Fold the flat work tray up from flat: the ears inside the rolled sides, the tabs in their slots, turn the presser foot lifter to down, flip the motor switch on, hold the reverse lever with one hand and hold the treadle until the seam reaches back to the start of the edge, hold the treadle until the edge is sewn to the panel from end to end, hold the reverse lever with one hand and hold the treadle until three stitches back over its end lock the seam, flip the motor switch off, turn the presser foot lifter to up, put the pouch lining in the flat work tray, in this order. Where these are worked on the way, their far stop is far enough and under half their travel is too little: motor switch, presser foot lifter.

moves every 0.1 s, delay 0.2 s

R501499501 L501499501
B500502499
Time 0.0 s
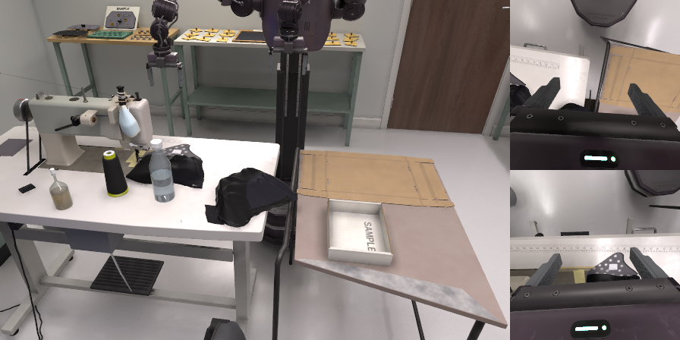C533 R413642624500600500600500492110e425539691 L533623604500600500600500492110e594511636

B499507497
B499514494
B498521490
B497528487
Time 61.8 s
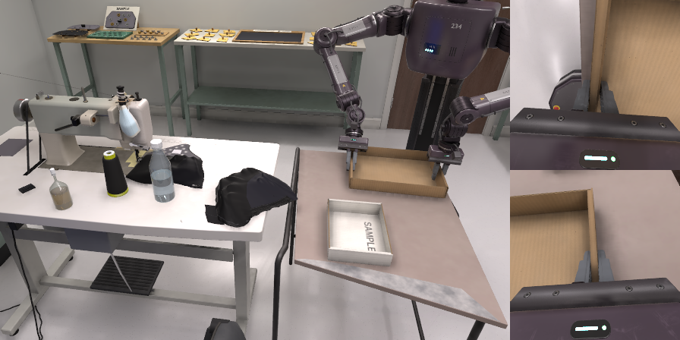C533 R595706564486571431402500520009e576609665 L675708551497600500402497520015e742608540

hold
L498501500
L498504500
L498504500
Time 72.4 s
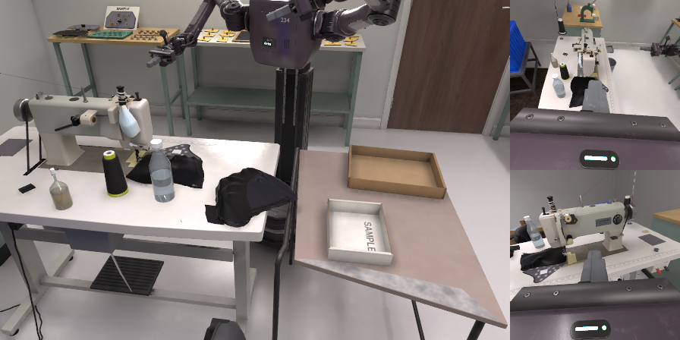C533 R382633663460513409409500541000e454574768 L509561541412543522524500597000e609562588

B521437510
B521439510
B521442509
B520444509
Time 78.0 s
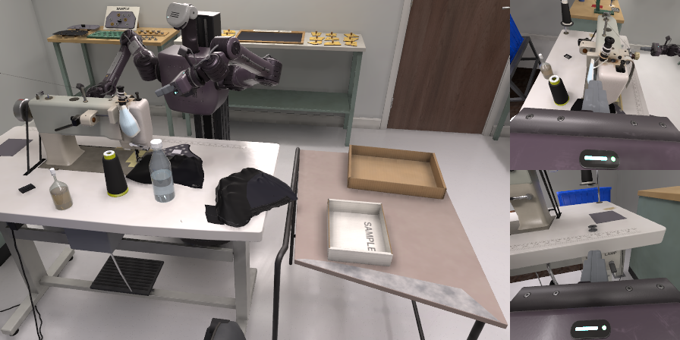C533 R284694652469513406405500531000e340634763 L423621544410543512514500599000e516622601

R500520501e499520499 L501520501e499520499
R500519501e499520499 L501520501e499521499
R501519500e499520500 L501519501e499520500
R501518500e500520500 L501518501e499519500
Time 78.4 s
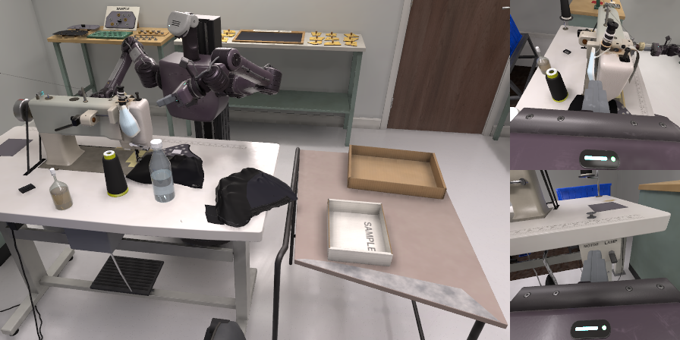C533 R284702652469513406405500531000e340641763 L423629544410543512514500599000e516629601

R501519501e500520500 L501519501e499520500
R501520501e499521500 L501521501e499521499
R501518500e499520500 L501519501e499519499
R500517500e499518499 L501517501e499517500
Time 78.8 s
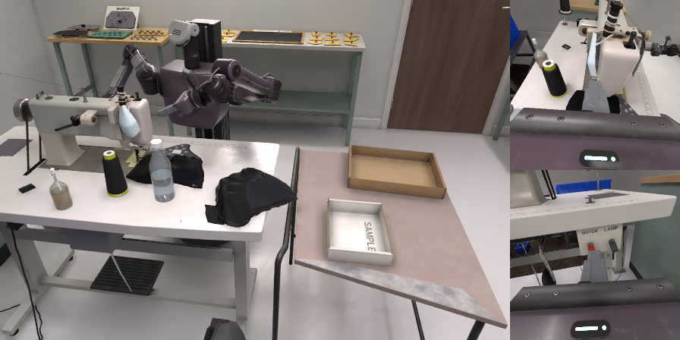C533 R284712652469513406405500531000e340652763 L424639544410543512514500599000e516640601

R500519501e499520499 L501518501e499519500
R500519501e500520500 L500519501e498520499
R501517501e501519500 L500517501e498518499
R501514500e502517500 L501514501e497516500
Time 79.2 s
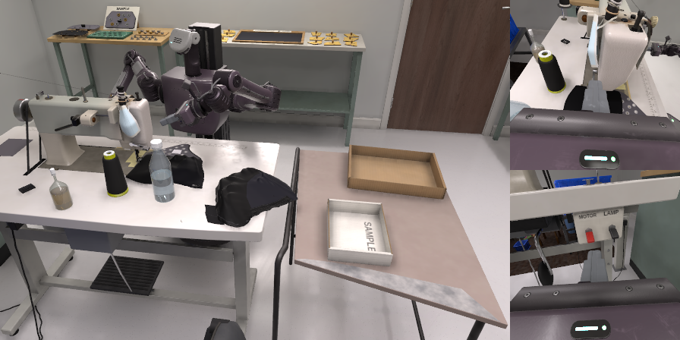C533 R284719652469513406405500531000e340658763 L424646544410543512514500599000e516646601

R501510500e502514500 L501510501e497512500
R500506501e501509500 L501507501e498508500
R500503501e498504499 L501503501
Re499502500
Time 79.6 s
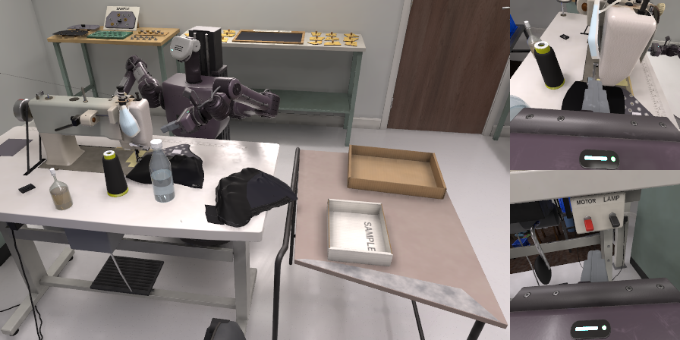C533 R284725652469513406405500531000e341665763 L423652544410543513514500599000e515653601

hold
hold
hold
L483510501
L466520502500499500500
